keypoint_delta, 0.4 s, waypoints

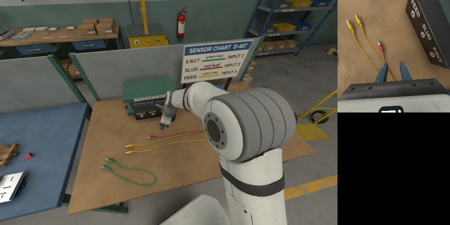R -34 592 413, -26 96 5, 18 -1 98, 32. Base. Head 61 49. Camera 679, 0 76 65, 100 0 0

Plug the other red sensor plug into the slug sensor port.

R435532477514500479482501480 B500500500 E500500
